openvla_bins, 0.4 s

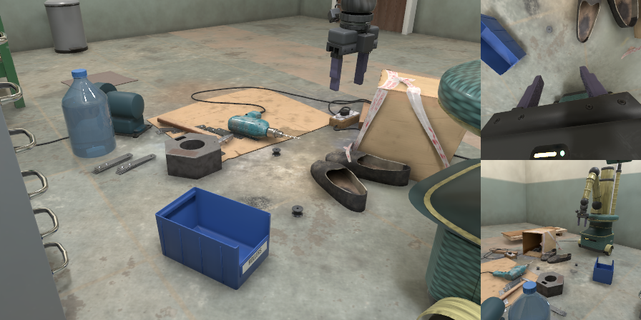R 244 -179 930, -1 87 49, 83 -27 49, 68. Camera 675, -2 -89 -46

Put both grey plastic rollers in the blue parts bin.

108 116 202 153 125 146 157
